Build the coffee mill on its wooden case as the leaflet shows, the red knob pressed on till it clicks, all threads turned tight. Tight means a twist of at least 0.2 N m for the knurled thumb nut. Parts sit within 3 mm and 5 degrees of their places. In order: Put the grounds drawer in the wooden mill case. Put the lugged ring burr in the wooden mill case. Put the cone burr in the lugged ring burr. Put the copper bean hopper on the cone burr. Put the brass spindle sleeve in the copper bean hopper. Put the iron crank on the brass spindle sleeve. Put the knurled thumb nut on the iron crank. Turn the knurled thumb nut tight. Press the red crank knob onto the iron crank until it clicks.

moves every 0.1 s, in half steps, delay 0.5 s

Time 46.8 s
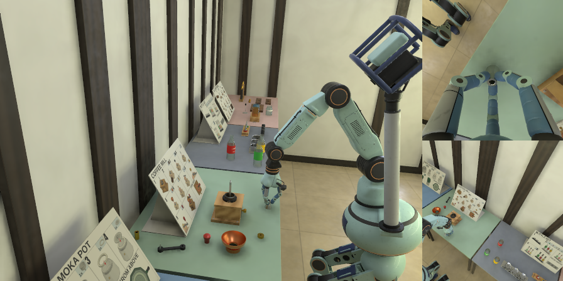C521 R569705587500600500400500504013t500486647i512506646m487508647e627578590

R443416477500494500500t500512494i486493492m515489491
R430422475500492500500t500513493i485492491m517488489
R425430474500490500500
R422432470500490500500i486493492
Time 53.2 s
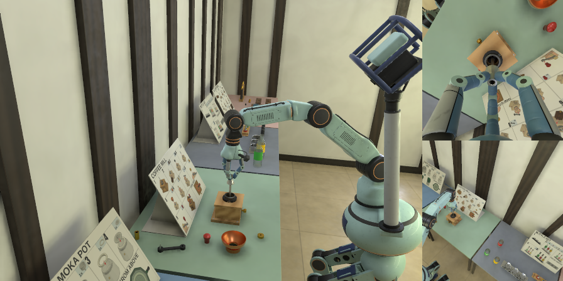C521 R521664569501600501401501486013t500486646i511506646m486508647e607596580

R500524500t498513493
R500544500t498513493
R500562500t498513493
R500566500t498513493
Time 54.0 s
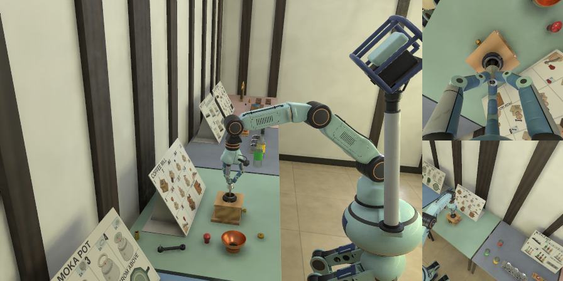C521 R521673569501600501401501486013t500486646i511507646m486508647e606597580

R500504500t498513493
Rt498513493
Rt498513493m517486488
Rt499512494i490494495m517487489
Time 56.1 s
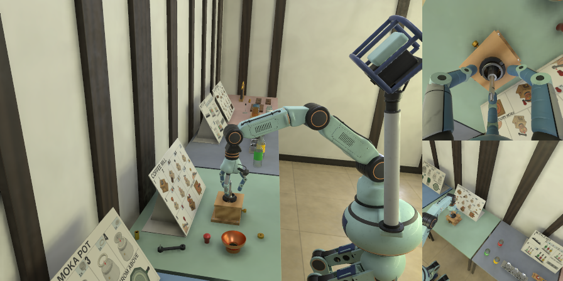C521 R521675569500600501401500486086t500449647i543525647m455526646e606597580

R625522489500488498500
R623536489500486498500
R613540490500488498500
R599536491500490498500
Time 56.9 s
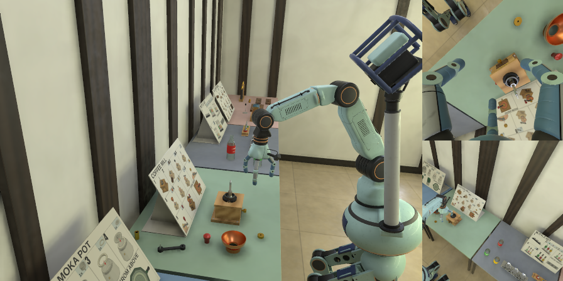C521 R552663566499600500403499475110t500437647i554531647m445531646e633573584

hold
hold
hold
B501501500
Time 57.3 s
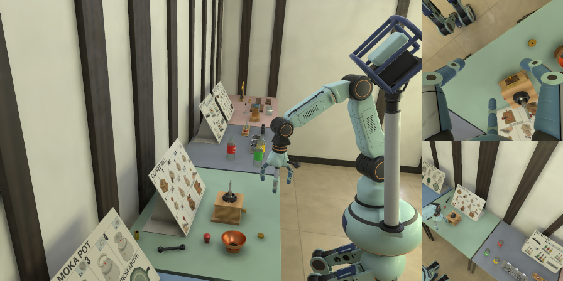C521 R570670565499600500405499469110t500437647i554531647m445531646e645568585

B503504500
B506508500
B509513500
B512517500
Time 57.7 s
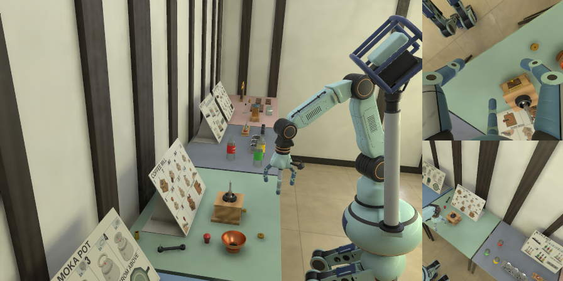C521 R573671565500600500405500469110t500437647i554531647m445531646e646567586

B515521500
B517524500
B519527500
B521530501
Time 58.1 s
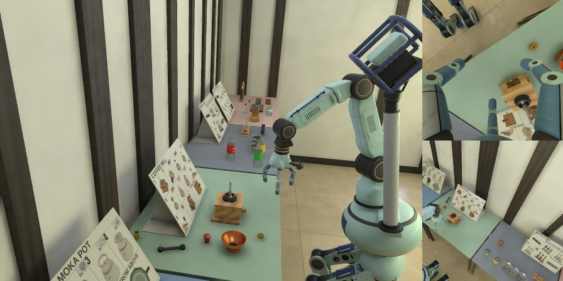C521 R571670564500600500405500469110t500437647i554531647m445531646e644567585

B523532501
B524534500
B526536500
B526537500
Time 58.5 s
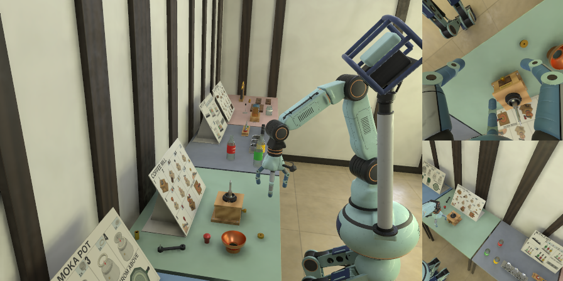C521 R562670558500600500405500469110t500437647i554531647m445531646e636567579

B527537500
B527538500
B527538501
B527538501
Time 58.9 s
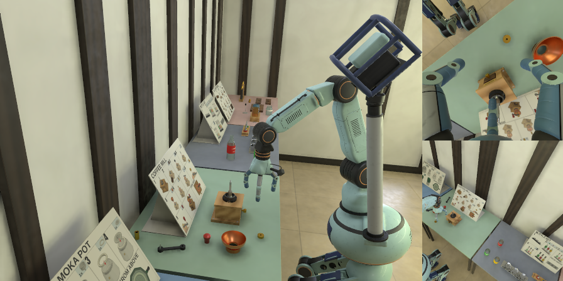C521 R546670547500600500405500469110t500437647i554531647m445531646e617567567

B526536500
B525535500
B524533500
B522530500
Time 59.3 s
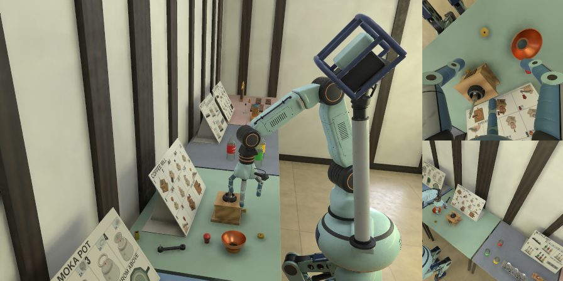C521 R531670538500600500405500469110t500437647i554531647m445531646e604567559

B520527500
B517524500
B514521500
B512518500
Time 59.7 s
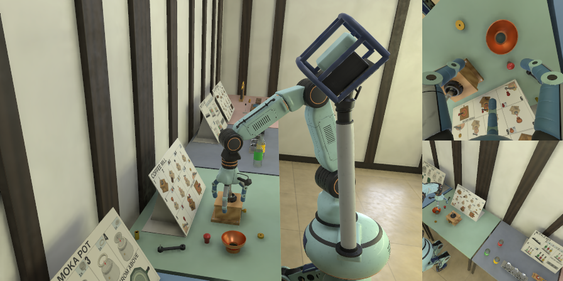C521 R512671526500600500405500469110t500437647i554531647m445531646e584567546

B510514500
B507509500
B504505500
hold
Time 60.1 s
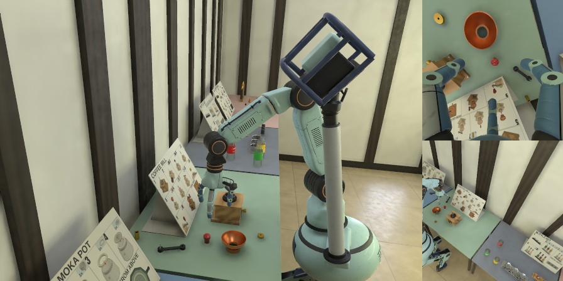C521 R500671518500600500405500469110t500437647i554531647m445531646e573567539

hold
R516508500
R537518499
R563532496
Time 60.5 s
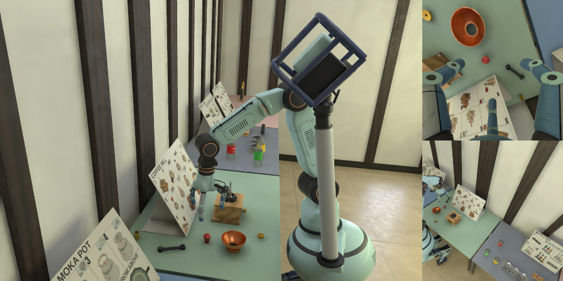C521 R494671514500600500405500469110t500437647i554531647m445531646e568567536

R585544493
R593552493
R590558496
R565556498
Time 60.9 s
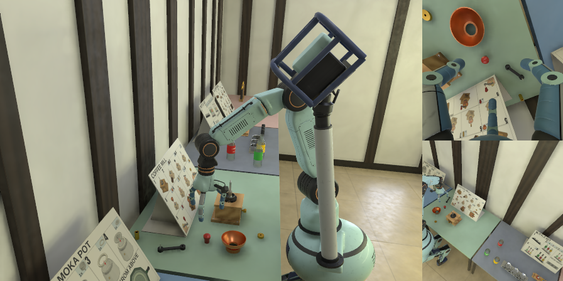C521 R497672514500600500405500469110t500437647i554531647m445531646e570566536

R543552497
R520540499
R506528499
R500514500
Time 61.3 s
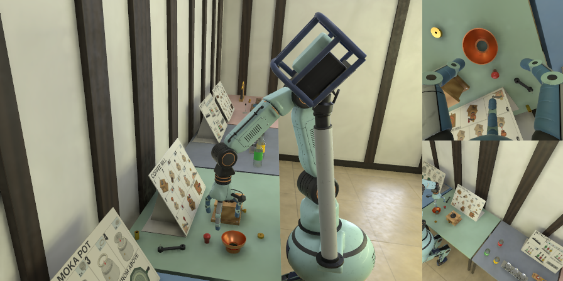C521 R515682513500600500405500469110t500437647i554531647m445531646e578564538

hold
R500500500
hold
hold
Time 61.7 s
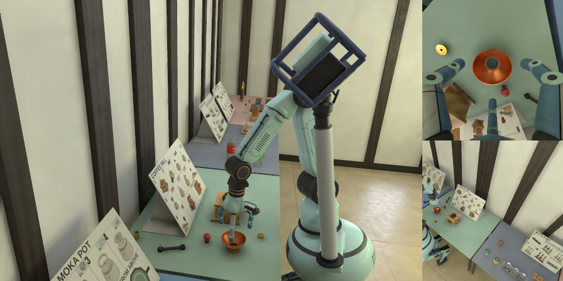C521 R522692513500600500405500469110t500437647i554531647m445531646e575565537

R500512500
R500526500
R500536500
R500538500
R500530502
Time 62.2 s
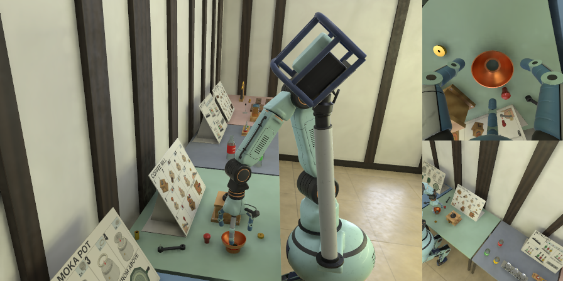C521 R523693513500600500405500469110t500437647i554531647m445531646e574565537

R500518502
R500510500
hold
hold
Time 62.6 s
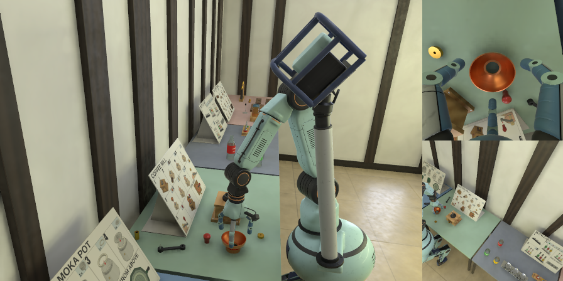C521 R523698513500600500405500469110t500437647i554531647m445531646e570566535

hold
Rt500505500i496498500m505497500
hold
Ri496498500m505497500
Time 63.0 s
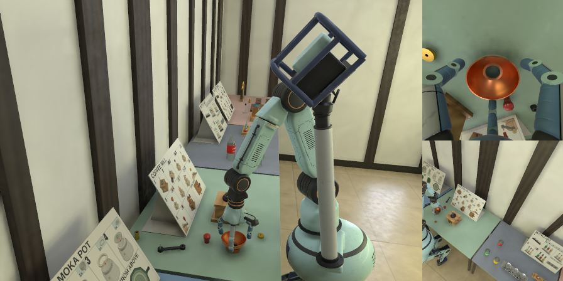C521 R523703513500600500405500469110t500437647i554531647m445531646e566568534

Rt500502500i496497500m505497500
Ri496497500m505497500
Rt500502500i496497500m505497500
Rt500503500i496498500m501500500
Rt500504500i495498500
Ri500501500m499501500
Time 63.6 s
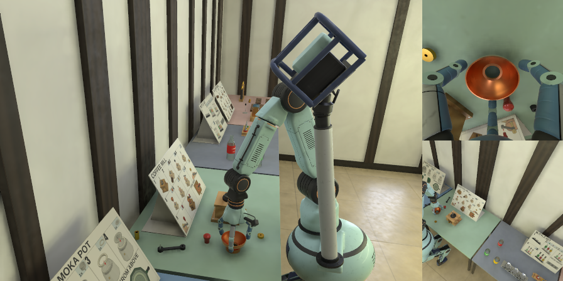C521 R522703513500600500405500469100t500442647i550529647m450528646e566568534

Rt500502500i496498500m505497500
Rt500507499i489493499m512493499
Rt500512499i482488498m519489498
Rt500513499i482489497
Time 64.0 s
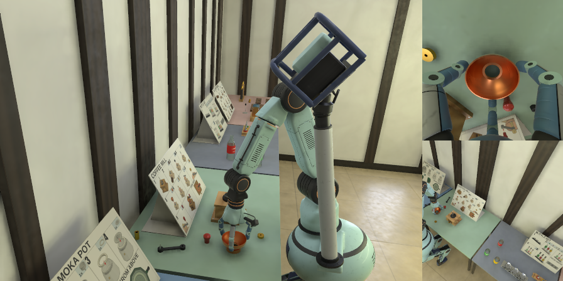C521 R522703513500600500405500469092t500445647i546527647m454527646e566568534

Rt500513499
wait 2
R500480500500502500500
R500458502500504500500
R500434516500508500500
R500414531500512500500
R498408550500518500500
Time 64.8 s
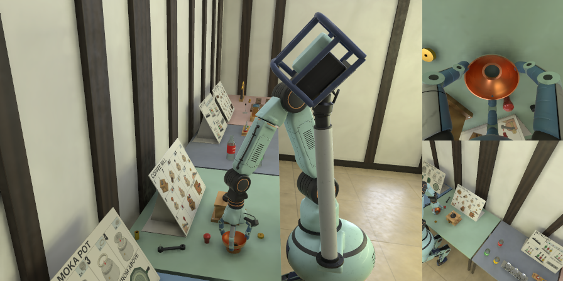C521 R523703513500600500405500469088t500446646i545525646m456525646e566568534

R498412565500522500500
R498418575500524500500i483489497
R498420581502524500500
R499426585501526498500
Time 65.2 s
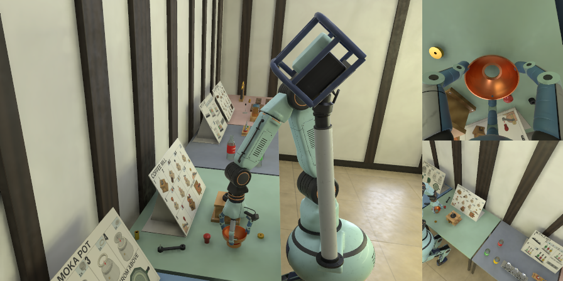C521 R522692515500600500404500473088t500446646i545525646m456525647e578564538

R497430587501528498500
R496434590502528500500
R496438592502528500500
R497446594502528500500
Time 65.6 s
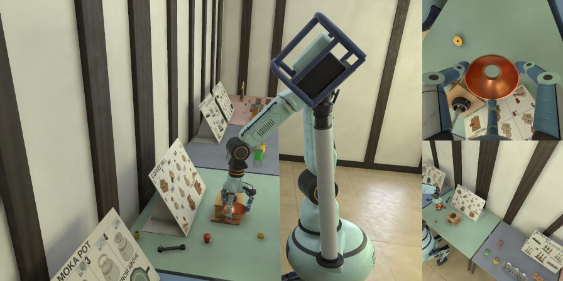C521 R522675527499600499401499487088t500446646i545525646m456525647e592562541

R497458594502526500500
R498484583502520500500
R498516565502516500500
R497554536502516500500
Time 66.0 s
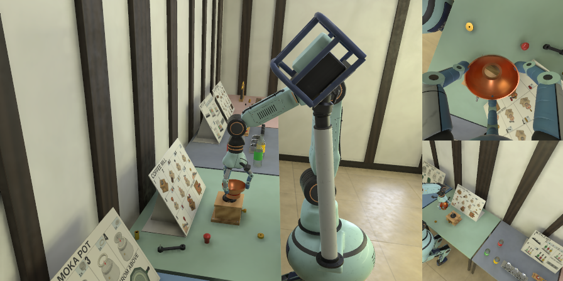C521 R522660546500600499400500507088t500446646i545525646m456525647e600561538

R499582513502516500500
R500584502502512500500i484488497
R502570500502508500500
R502548500502506500500
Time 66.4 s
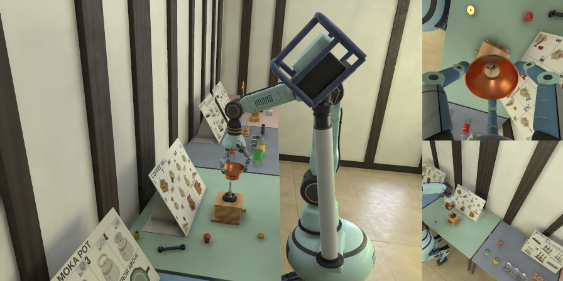C521 R522652567500600499404500526088t500446646i545525646m456525647e596561535

R500530500
R500512500
hold
R500500500
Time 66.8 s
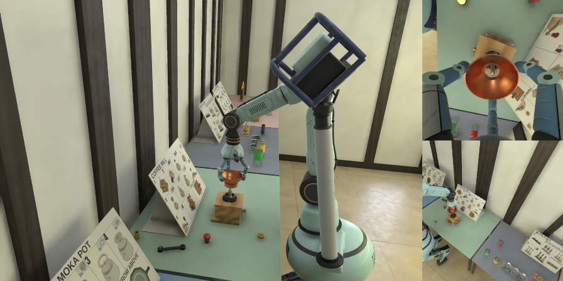C521 R521666570500600499406500535088t500446646i545525646m456525647e590562538

hold
hold
hold
R500500500
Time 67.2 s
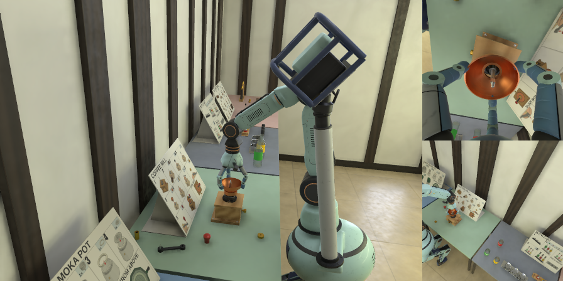C521 R521673570500600500407500538088t500446646i545524646m456525647e587562540

R499504502
R497508503
R497508503i483490497m516489497
R499508502
R500508502
